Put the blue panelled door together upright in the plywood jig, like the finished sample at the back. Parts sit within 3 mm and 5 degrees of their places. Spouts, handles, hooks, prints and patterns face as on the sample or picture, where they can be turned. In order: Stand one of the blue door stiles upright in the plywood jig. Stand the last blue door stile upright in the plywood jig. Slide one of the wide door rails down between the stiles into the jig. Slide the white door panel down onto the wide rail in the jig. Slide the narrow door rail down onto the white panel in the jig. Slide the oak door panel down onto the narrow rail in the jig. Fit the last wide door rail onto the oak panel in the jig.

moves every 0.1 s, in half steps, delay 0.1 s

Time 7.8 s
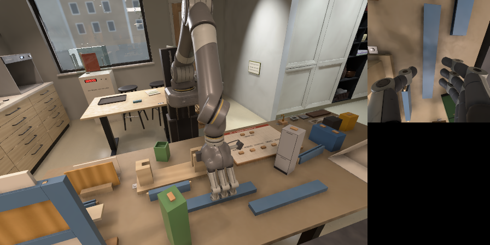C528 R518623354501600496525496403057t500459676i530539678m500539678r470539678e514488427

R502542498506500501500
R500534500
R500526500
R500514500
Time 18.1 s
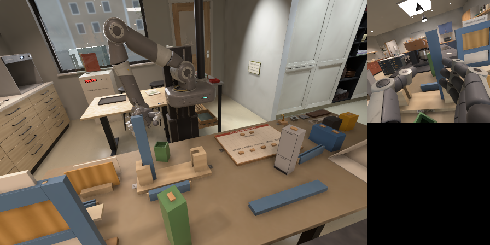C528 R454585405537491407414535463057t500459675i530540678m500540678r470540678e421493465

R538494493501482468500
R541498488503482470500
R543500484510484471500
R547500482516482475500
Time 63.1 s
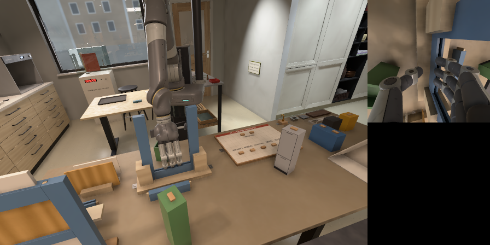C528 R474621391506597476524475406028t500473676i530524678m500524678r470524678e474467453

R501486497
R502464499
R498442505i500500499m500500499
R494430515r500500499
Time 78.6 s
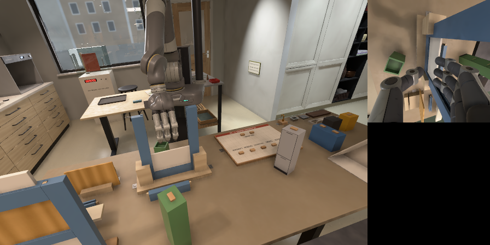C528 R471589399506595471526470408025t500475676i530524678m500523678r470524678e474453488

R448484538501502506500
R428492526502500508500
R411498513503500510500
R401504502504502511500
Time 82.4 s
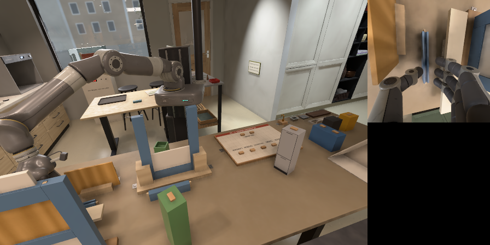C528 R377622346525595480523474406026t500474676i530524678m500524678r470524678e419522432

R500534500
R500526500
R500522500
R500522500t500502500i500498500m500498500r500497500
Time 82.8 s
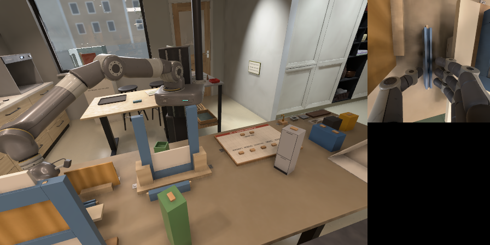C528 R377628346525595479523474406026t500474676i530524678m500524678r470524678e418526431

R501518497t500504499
R501512497t500511497i500495499m500495499r500494499
R500506500t500517494i500492497m500492497r500492497
Rt500513496i500493498m500493498r500493498
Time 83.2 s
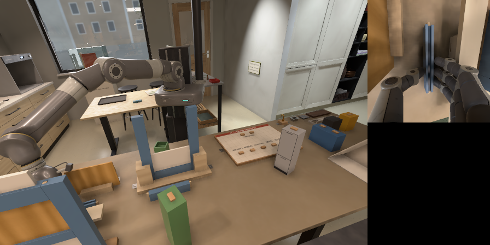C528 R377631346525595479523473406016t500481674i530520677m500520677r470520677e417528431

R500500500t500499501i500500501m500500501r500499500
Rt500509497i500495499m500495499r500494499
Rt500518492i500489496m500490496r500489496
Rt500522489i500487495m500487495r500487495
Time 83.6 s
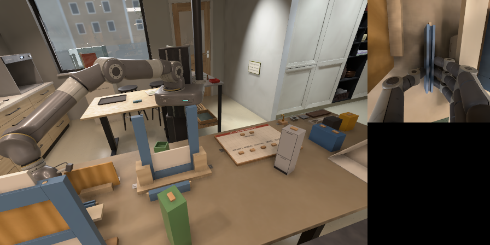C528 R377631346525595479523473406015t500481674i530520677m500519677r470519678e417528431

Rt500522490i500487496m500487496r500487496
Rr500487496
Rm500488496
hold
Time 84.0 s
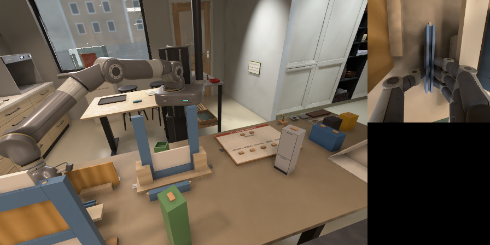C528 R377631346525595479523473406013t500482674i530519677m500519677r470518678e417528430

hold
hold
hold
R501502502
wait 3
R500486500
R500470500
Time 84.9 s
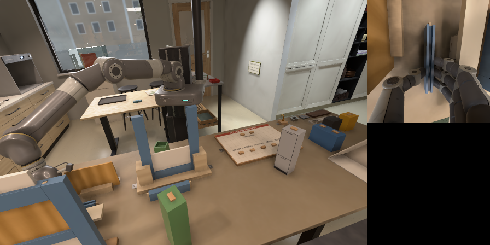C528 R377630346525595479523473406013t500482674i530519677m500519677r470518677e418527431

R502454499
R502444499
R500430500
R500422500501500502500
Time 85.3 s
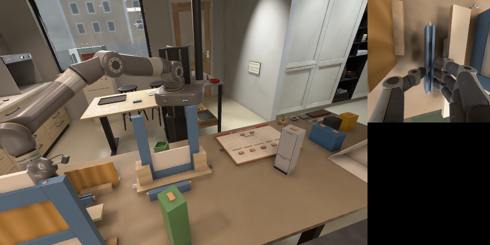C528 R377618346525595479523473406014t500482674i530519677m500519677r470518677e419519432

R508416498498502513500e538424506
R517416497493504524500e562392513
R532410496491504530500
R542406497493504529500
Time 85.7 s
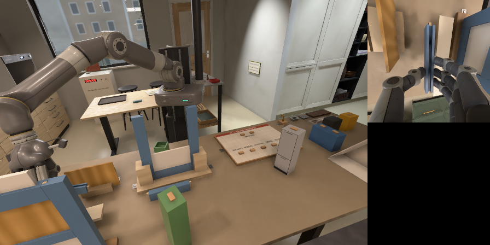C528 R381599345510596474525473407013t500482674i530519677m500519677r470518677e431498436

R550408500493504524500
R558412502493502520500
R566416507495502516500
R571422509497502511500
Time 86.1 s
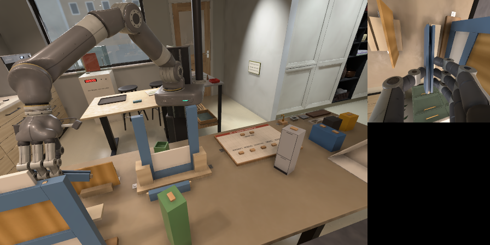C528 R393579345493595469527471408013t500482674i530519677m500519677r470518677e448479444

R574428514498502508500
R577432519
R578436525498500501500
R579442527
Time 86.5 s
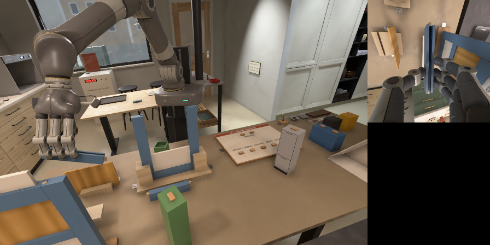C528 R410564349489593466527470409013t500482674i530519677m500519677r470518677e461467455

R581446531503500496500
R583450534503500494500
R583454539502500492500
R583458543503500489500
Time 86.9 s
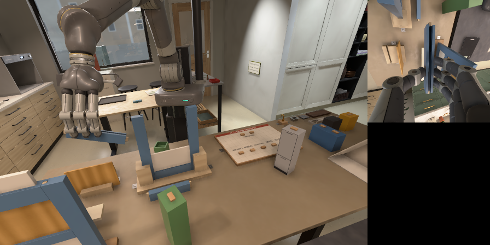C528 R428553357492594466526469408013t500482674i530519677m500519677r470518677e469459468

R585462547505498488500
R585466547507498487500
R584472549507498484500
R584476552509498484500
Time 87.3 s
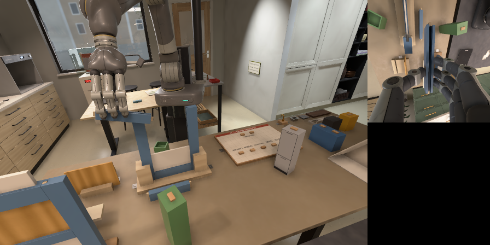C528 R447545368501595469524470408013t500482674i530519677m500519677r470518677e472455481

R581482556509498484500
R578488555510498481500
R566498548512498480500
R551506538512498480500
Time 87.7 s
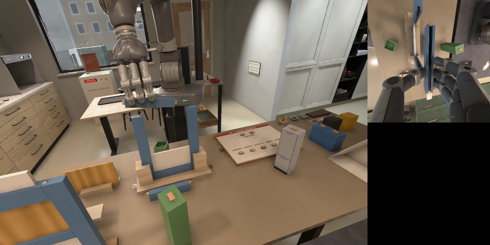C528 R464543380514596476522473406013t500482674i530519677m500519677r470518677e473453491

R530510522509498484500
R514510508507498487500
R505508502505498493500
hold
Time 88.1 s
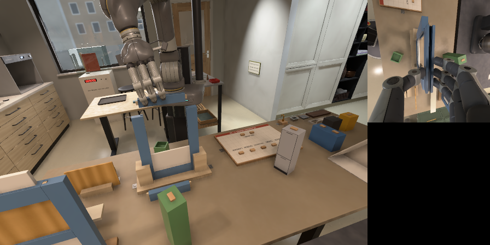C528 R469545383523595481521476405013t500482674i530519677m500519677r470518677e473453490

hold
hold
hold
hold
hold
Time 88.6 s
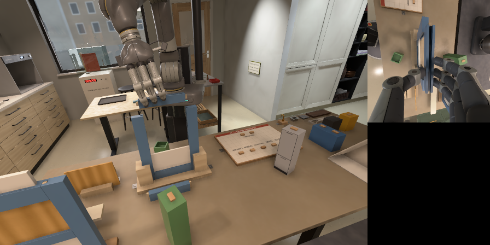C528 R469545383523595481521476405013t500482674i530519677m500519677r470518677e473453490

R501504502502500495500
R503510501502498487500
R503514501505498484500
R503516501505498484500
R503516501502500487500
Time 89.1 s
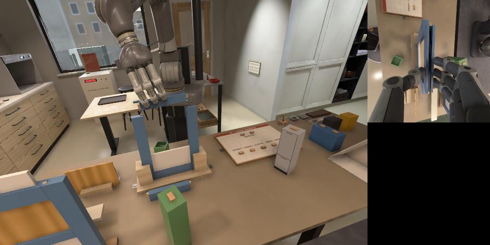C528 R470547384532593484520477405013t500482674i530519677m500519677r470518677e472454486

R503516501502500492500
R500516500
R499516498
R495510498
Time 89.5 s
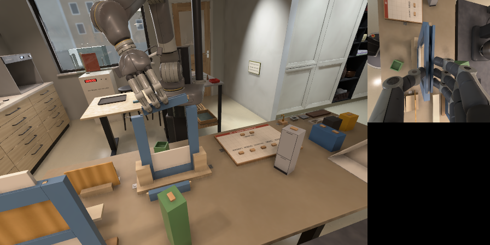C528 R470551384537592485519477404013t500482674i530519677m500519677r470518677e471455483

R490504499
R487502498
R487502498
R493500499497500504500
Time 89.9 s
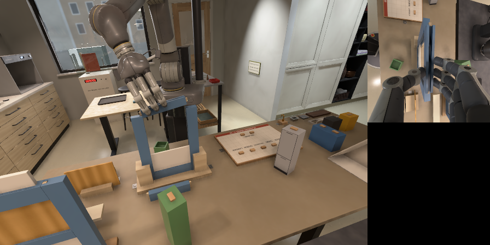C528 R468552383537592485519477405013t500482674i530519677m500519677r470518677e471455482

R500500500498500508500
R503502501497500511500
R504502500498500513500
R504504503498500513500
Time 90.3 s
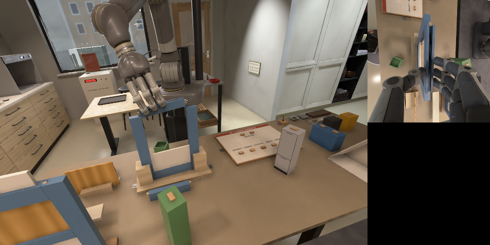C528 R468552383531594483520476405013t500482674i530519677m500519677r470518678e472454484

R504508503497500511500
R503516505497500511500
R503522505498500508500
R502518503498500505500
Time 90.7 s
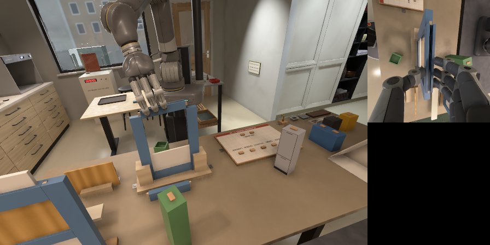C528 R469554384523595481522476405013t500482674i530519677m500519677r470518678e473454487

hold
hold
R505504497t500516493i500490496m500491497r500490496
R505500497t500506498i500497499m500497499r500497499
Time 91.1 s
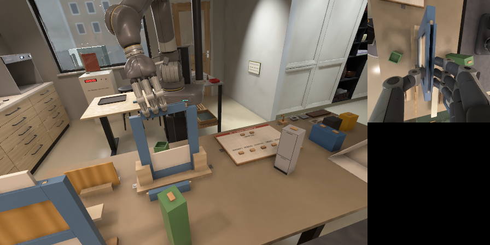C528 R469555384521596480522476406013t500482674i530519677m500519677r470518678e473454487

Rt500499500i500501500m500501500r500501500
R504498500t500498500i500502500m500502500r500502500
R503484501t500497500i500503500m500503500r500503500
R504470503
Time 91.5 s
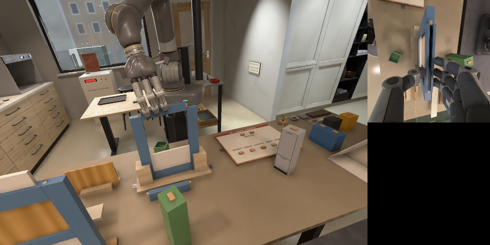C528 R469555384521596481523476406018t500480674i530521678m500521677r470521678e473454488

R513470516495502507500m500501500
R523478529490502515500
R528490535489502517500t500498501i500501500m500501500r500501500
R524502530490504515500t500497501
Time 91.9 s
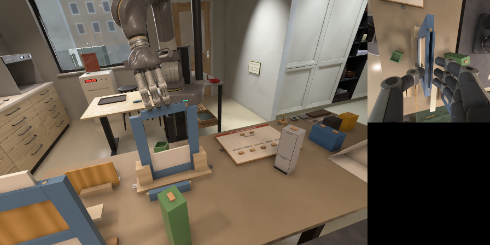C528 R473549388514596476523473407020t500478674i530523678m500522677r470522678e474452499

R512518518494502510500t500496501i500501500r500501500
R500528509m500501501r500501500
R495540503
R494554501i500501501
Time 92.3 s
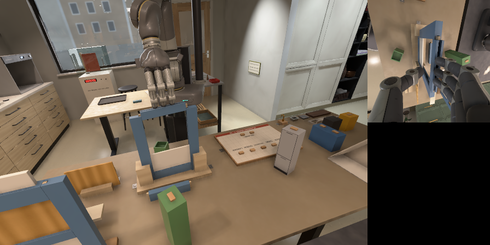C528 R475552391508595471524470408025t500475675i530523677m500523678r470524678e474452503

R494572501
R496584500503500501500i500500501
R496590500
R496592500
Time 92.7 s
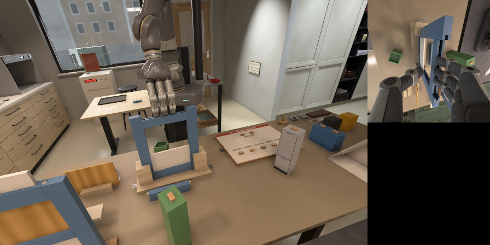C528 R474565391508595470524469408026t500475675i530525678m500524678r470524678e475452497

R495592498r500500501
R495590498
R493588499m500500501
R493584499
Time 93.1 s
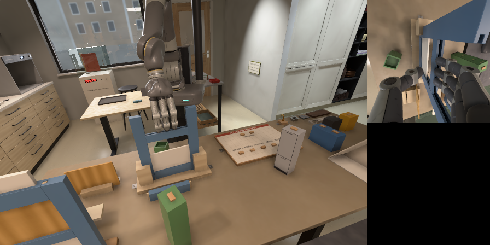C528 R474580391508595470525469408026t500475675i530524678m500524678r470524678e475453487

R493572499
R491558500
R491550500i500499501
R489548501
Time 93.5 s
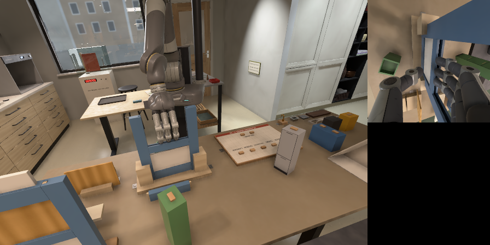C528 R474591391508595470525468408026t500475675i530524678m500524678r470524678e474455480

R488544500507502501500i500499501
R488542500
R488538500r500500501
R488536500
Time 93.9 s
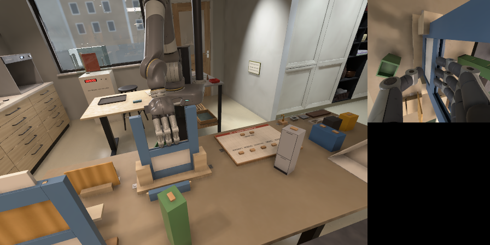C528 R474594392509595469525468409027t500475675i530525678m500525678r470525678e474456478

R490534499508504502500m500499501
R488534500i500498501
hold
R489532497m500498501
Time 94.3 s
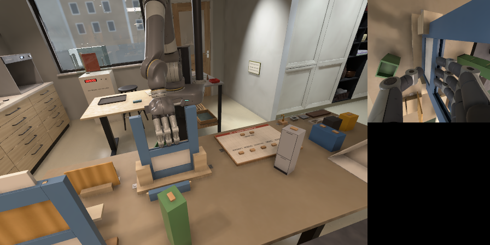C528 R474594392509594468525467409027t500475675i530525678m500525678r470525678e474456478

R491522496i500497501
R496508497
R497492502r500499501
R495476512
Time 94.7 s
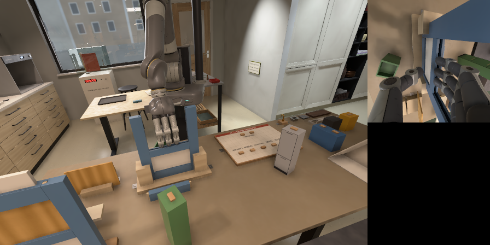C528 R474594392508595470524469408026t500475675i530524679m500524679r470524679e474456480

R492464534i500499500
R488462552i500500499r500499499
R482466558501500502500i500501499m500500499r500500499
R477472554500500504500
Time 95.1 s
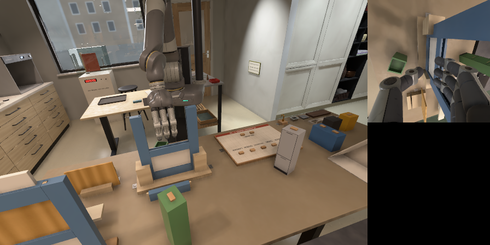C528 R472586400507596471524471407025t500475675i530522678m500523679r470523678e474453494

R470480544501502511500
R456488531502502515500
R434498514501502518500
R418504497501502518500
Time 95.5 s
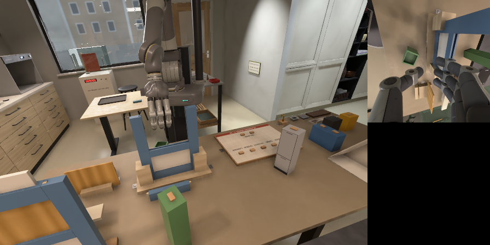C528 R463582409499596471525472407025t500475675i530523678m500523678r470524678e474452503

R408508482501502518500
R406510470500502516500
R405512461500502512500
R405510452500502509500
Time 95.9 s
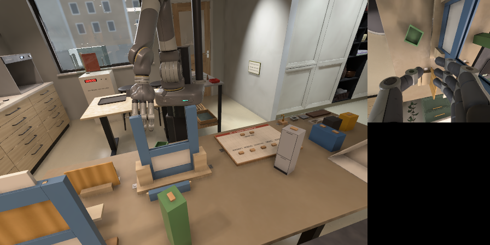C528 R443584404487595471527476407025t500475675i530523678m500523678r470524678e472453493

R406508447500502509500
R410508445499500507500
R412508441500500504500e479522425
R413508438502500503500e476526424
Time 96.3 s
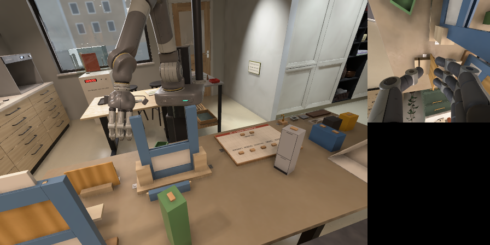C528 R422586393483595472528478407025t500475675i530523678m500523678r470524678e467457476

R419508435503500505500e471530427
R423510435504500507500
R434510443504500507500
R446512452505500504500
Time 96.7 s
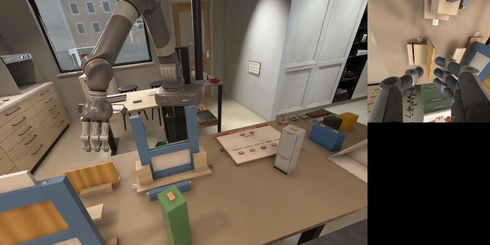C528 R404588379480595476528482406025t500475675i530523678m500523678r470524678e461464461

R465512467504500503500
R480512481504500503500
R493508492
R499502498501500502500
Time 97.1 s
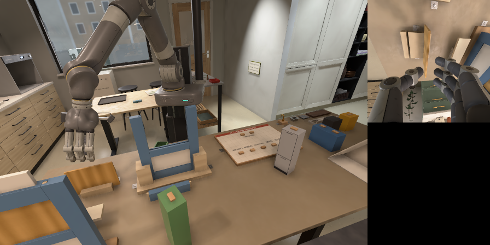C528 R397590372478595479529486405025t500475675i530523678m500523678r470524678e458469454

hold
hold
hold
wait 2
R502516499
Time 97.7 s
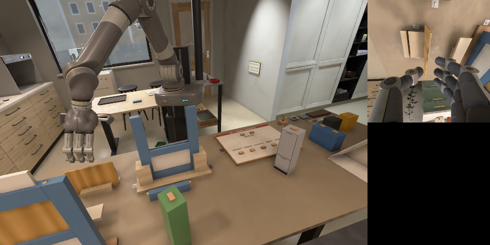C528 R397590372477595480529487405025t500475675i530523678m500523678r470524678e458468454

R502532499
R500548500498500501500
R498554501
R498550501
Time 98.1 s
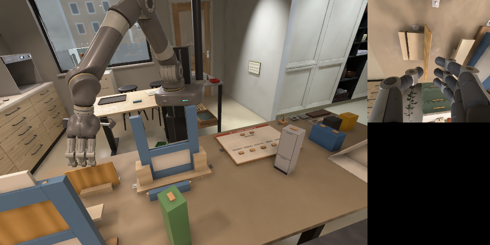C528 R397599372477595479529486405025t500475675i530523678m500523678r470524678e457472450

R500542500
R502532499
R503524501
R501512502
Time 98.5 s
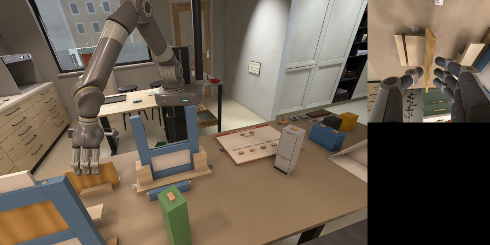C528 R397607372477595479529486405025t500475675i530523678m500523678r470524678e455475446

hold
hold
Rt500503500i500496500m500496500r500496500
Rt500504500i500495500r500495500
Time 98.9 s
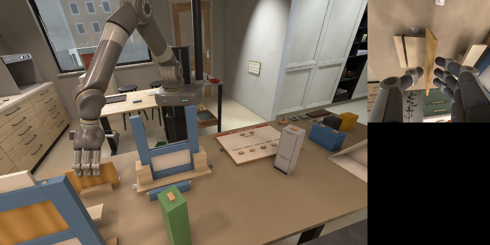C528 R397608372477595479529486405024t500475675i530523678m500523678r470523678e455475446

Rm500496500r500495500
Rt500504500i500495500m500496500r500495500
Rt500504500i500495500m500496500r500495500
Ri500495500m500496500r500495500
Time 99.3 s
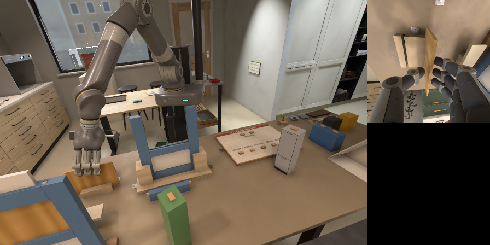C528 R397608372477595479529486405014t500480675i530517678m500517678r470517678e455475446

Rt500504500i500495500m500496500r500495500
Rt500504501i500495500m500496500r500495500
Ri500495500m500496500r500495500
Rt500504500i500495500m500495500r500495500
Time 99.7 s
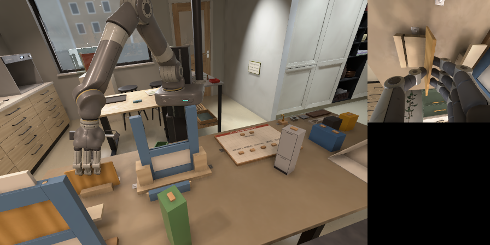C528 R397608372477595479529486405006t500483676i530511678m500513678r470511678e455475446

Rt500500499i500499500m500495500r500495500
Rt500500499m500495500r500500499
Rt500505498i500497498m500499499r500497498
Rt500514495i500493497m500497498r500494497
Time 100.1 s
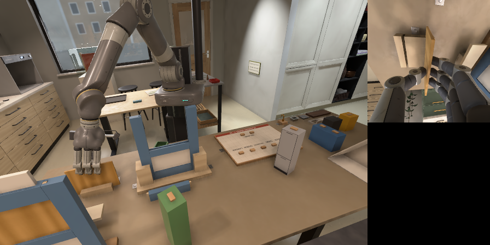C528 R397608372477595479529486405003t500483676i530510678m500509678r470509678e455475446

Rt500521491i500489496m500493496r500490496
Rt500522490i500489496m500491496r500489496
Rt500520491
Ri500489495
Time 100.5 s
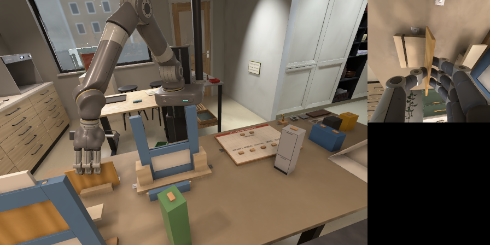C528 R397608372477595479529486405001t500486675i530509678m500509678r470509678e455475446

Ri500488495
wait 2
R500482500
R500464500
R500446500499500498500
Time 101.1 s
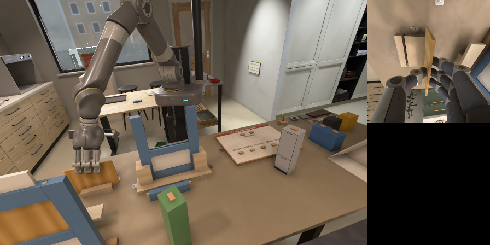C528 R397604372477595479529486405001t500486675i530509678m500509678r470509678e456473448

R502432503
R509420511496500497500
R521412521494500497500
R531408531495500496500
